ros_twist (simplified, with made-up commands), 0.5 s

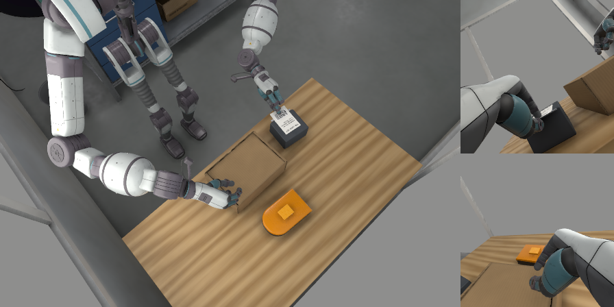R 770 -159 154, 2 71 -71, 100 0 3, 5, tips 22 40 153, 24 76 155, 9 54 93. L 628 220 83, 74 -13 -66, -65 11 -75, 0, tips 22 -48 153, 24 -70 155, 9 -54 86. Base. Camera 1055 -359 1287, -32 23 -92, 68 73 -5

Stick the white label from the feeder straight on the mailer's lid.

right_twist: {linear: {x: 0.000, y: 0.000, z: 0.000}, angular: {x: 0.00, y: 0.00, z: 0.00}}
right_gripper: {position: 0.006}
right_thumb: {thumb_x: 0.000, thumb_y: 0.000, thumb_z: 0.000}
right_index: {index_x: 0.000, index_y: 0.000, index_z: 0.000}
right_middle: {middle_x: 0.000, middle_y: 0.000, middle_z: 0.000}
left_twist: {linear: {x: -0.001, y: -0.001, z: 0.014}, angular: {x: 0.00, y: 0.00, z: 0.00}}
left_gripper: {position: 0.000}
left_thumb: {thumb_x: 0.000, thumb_y: 0.000, thumb_z: 0.000}
left_index: {index_x: 0.000, index_y: 0.000, index_z: 0.000}
left_middle: {middle_x: 0.000, middle_y: -0.001, middle_z: -0.005}
cmd_vel: {linear: {x: 0.000, y: 0.000}, angular: {z: 0.000}}
